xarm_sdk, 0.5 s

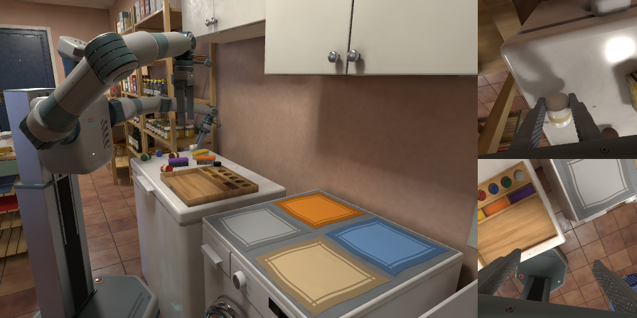R 514 -94 347, 0 0 -100, 0 -100 0, 128. L 368 779 34, -39 -22 -89, 49 -87 0, 41. Base. Camera 771 -1190 505, -6 96 -27, 100 6 0
right.set_servo_cartesian([513.6, -93.9, 347.3, 179.9, 0.2, 0.0])
right.set_gripper_position(850)
left.set_servo_cartesian([368.5, 779.3, 33.9, -179.9, 26.8, 29.5])
left.set_gripper_position(273)
base.move(0.0, 0.0, 0.0)

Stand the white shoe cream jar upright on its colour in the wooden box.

right.set_servo_cartesian([513.2, -94.4, 347.5, 180.0, 0.1, 0.0])
left.set_servo_cartesian([391.1, 735.9, 98.0, -186.7, 24.2, 23.2])
left.set_gripper_position(240)
base.move(0.1, 0.0, 0.0)
